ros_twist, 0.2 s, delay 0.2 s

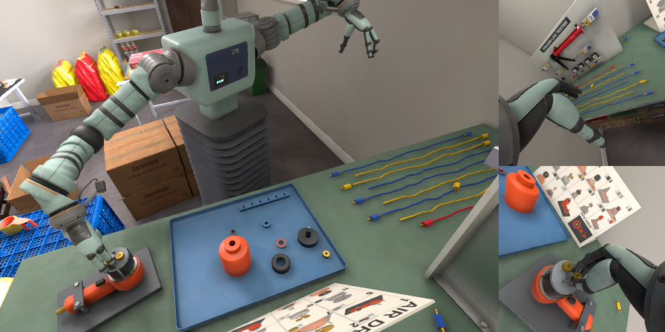R 383 -624 124, 0 0 -100, 100 -9 0, 10, tips 13 27 104, 20 50 105, 5 50 105. L 455 233 362, 0 0 -100, -100 0 0, 81, tips 13 10 103, 18 -89 104, 3 -90 105. Base. Camera 846 -544 609, -61 47 -64, 67 73 -10

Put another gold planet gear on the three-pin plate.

right_twist: {linear: {x: 0.000, y: 0.000, z: 0.000}, angular: {x: 0.00, y: 0.00, z: 0.00}}
right_gripper: {position: 0.009}
right_thumb: {thumb_x: -0.005, thumb_y: -0.046, thumb_z: 0.015}
right_index: {index_x: 0.005, index_y: 0.025, index_z: 0.005}
right_middle: {middle_x: 0.004, middle_y: 0.028, middle_z: 0.007}
left_twist: {linear: {x: 0.000, y: 0.000, z: 0.000}, angular: {x: 0.00, y: 0.00, z: 0.00}}
left_gripper: {position: 0.081}
left_thumb: {thumb_x: 0.000, thumb_y: 0.000, thumb_z: 0.000}
left_index: {index_x: 0.000, index_y: 0.000, index_z: 0.000}
left_middle: {middle_x: 0.000, middle_y: 0.000, middle_z: 0.000}
cmd_vel: {linear: {x: 0.000, y: 0.000}, angular: {z: 0.00}}
